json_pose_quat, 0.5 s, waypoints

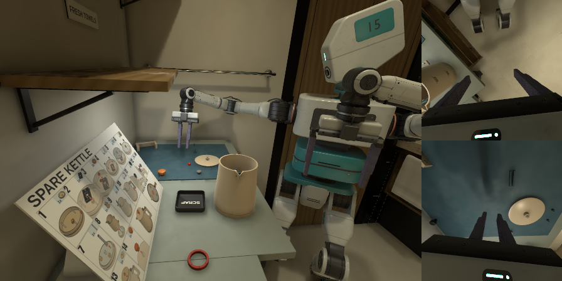R 234 -648 876, 32 10 -94, -28 96 0, 30. L 439 -37 981, 0 0 -100, 0 100 0, 128. Base. Camera 1043 -163 1261, -86 -36 -35, -40 91 5
{"right": {"position": [0.234, -0.648, 0.876], "rotation": [0.169, -0.141, 0.975, 0.027], "gripper": 0.030}, "left": {"position": [0.439, -0.037, 0.981], "rotation": [0.000, 0.000, 1.000, 0.000], "gripper": 0.128}, "base": [0.000, 0.000, 0.000]}

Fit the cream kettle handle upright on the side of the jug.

{"right": {"position": [0.224, -0.761, 0.887], "rotation": [0.205, 0.208, 0.955, -0.046]}, "left": {"position": [0.439, -0.037, 0.982]}}
